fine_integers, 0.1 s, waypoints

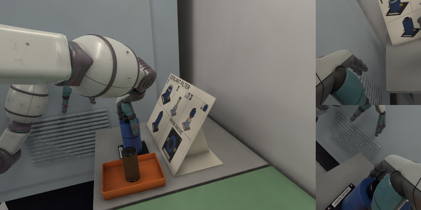R 710 -389 126, 1 -1 -100, 22 98 0, 93, tips 22 1 153, 29 114 155, 6 115 154. L 643 -74 161, 0 0 -100, -100 0 0, 119, tips 21 14 152, 30 -130 154, 6 -130 154. Base. Camera 332 -1001 481, 62 70 -36, 73 -68 -7
71021,-38915,12643,3403,31121,-80,9345,2156,85,15317,2949,11443,15480,555,11496,15401,64261,-7359,16106,-22197,22194,-20,11900,2141,1353,15193,2992,-12961,15359,581,-13013,15448,0,0,0

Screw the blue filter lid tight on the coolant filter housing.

71071,-38794,12606,-3697,31186,-134,9345,2167,117,15321,2971,11531,15476,556,11517,15402,64264,-7327,16089,-22206,22206,-24,11900,2141,1353,15193,2992,-12961,15359,581,-13012,15448,41,-22,1
